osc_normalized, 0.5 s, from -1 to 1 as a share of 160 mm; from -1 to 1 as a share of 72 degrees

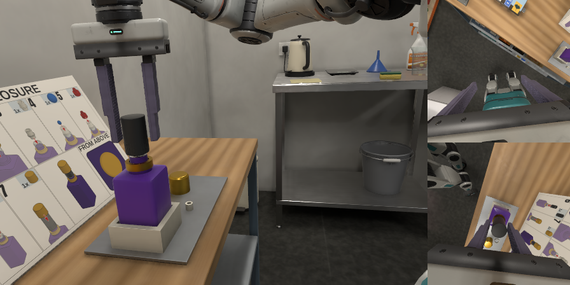R 308 -472 194, 0 0 -100, 88 -47 0, 50. L 305 13 383, 0 0 -100, 0 -100 0, 128. Base. Camera 407 30 326, -40 -86 -30, -90 44 -6

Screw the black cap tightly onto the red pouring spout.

[0.001, 0.001, 0.002, -0.001, 0.001, 0.825, 0.22, 0.000, 0.000, 0.000, 0.000, 0.000, 0.000, -1.00, 0.000, 0.000, 0.000]
